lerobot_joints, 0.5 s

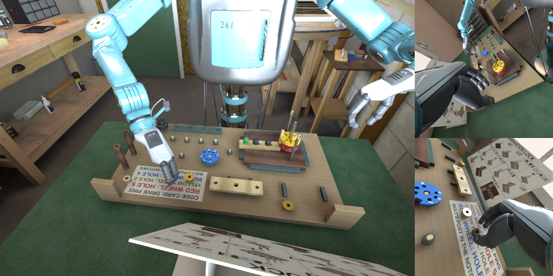R joints 67 38 -83 77 69 -34 1, 581 -167 851, 5 4 -100, 77 64 6, 28, tips 15 25 124, 24 69 125, 6 68 125. L joints 39 48 -15 92 87 -95 -58, 459 323 981, 0 1 -100, -20 98 1, 28, tips 15 -25 125, 24 -68 126, 6 -68 125. Torso joints 344. Base. Camera 925 5 1306, -74 -12 -66, -14 99 -3
{"right_j1.pos": 67.2, "right_j2.pos": 37.9, "right_j3.pos": -83.3, "right_j4.pos": 76.9, "right_j5.pos": 69.3, "right_j6.pos": -33.9, "right_j7.pos": 1.4, "right_grip.pos": 29, "right_thumb_x.pos": 15.2, "right_thumb_y.pos": 25.4, "right_thumb_z.pos": 123.9, "right_index_x.pos": 23.7, "right_index_y.pos": 68.6, "right_index_z.pos": 125.1, "right_middle_x.pos": 6.1, "right_middle_y.pos": 68.4, "right_middle_z.pos": 124.8, "left_j1.pos": 38.5, "left_j2.pos": 48.2, "left_j3.pos": -14.6, "left_j4.pos": 92.2, "left_j5.pos": 86.8, "left_j6.pos": -95.0, "left_j7.pos": -57.7, "left_grip.pos": 29, "left_thumb_x.pos": 15.4, "left_thumb_y.pos": -25.2, "left_thumb_z.pos": 124.7, "left_index_x.pos": 23.6, "left_index_y.pos": -68.0, "left_index_z.pos": 125.7, "left_middle_x.pos": 6.2, "left_middle_y.pos": -67.7, "left_middle_z.pos": 125.3, "t1.pos": 343.5, "forward.pos": 0.0, "left.pos": 0.0, "turn_left.pos": 0.0}

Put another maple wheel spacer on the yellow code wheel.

{"right_j1.pos": 65.5, "right_j2.pos": 36.6, "right_j3.pos": -83.4, "right_j4.pos": 74.1, "right_j5.pos": 69.6, "right_j6.pos": -32.0, "right_j7.pos": -0.4, "right_grip.pos": 30, "right_thumb_x.pos": 15.3, "right_thumb_y.pos": 25.0, "right_thumb_z.pos": 124.0, "right_index_x.pos": 23.7, "right_index_y.pos": 68.9, "right_index_z.pos": 125.1, "right_middle_x.pos": 6.1, "right_middle_y.pos": 68.6, "right_middle_z.pos": 124.9, "left_j1.pos": 38.6, "left_j2.pos": 48.1, "left_j3.pos": -14.6, "left_j4.pos": 92.2, "left_j5.pos": 86.8, "left_j6.pos": -95.0, "left_j7.pos": -57.7, "left_grip.pos": 29, "left_thumb_x.pos": 15.2, "left_thumb_y.pos": -25.3, "left_thumb_z.pos": 124.7, "left_index_x.pos": 23.6, "left_index_y.pos": -67.9, "left_index_z.pos": 125.7, "left_middle_x.pos": 6.2, "left_middle_y.pos": -67.5, "left_middle_z.pos": 125.4, "t1.pos": 343.5, "forward.pos": -0.1, "left.pos": -0.2, "turn_left.pos": 0.0}
